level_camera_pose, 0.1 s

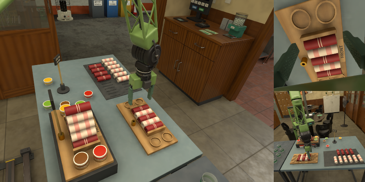R 63 519 628, 0 100 0, 88 0 47, 93. Base. Camera 595, 6 60 80, 100 -9 0
R516630407500600500588500547093 B500500500

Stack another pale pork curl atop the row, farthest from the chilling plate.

R512627419500600500588500548093
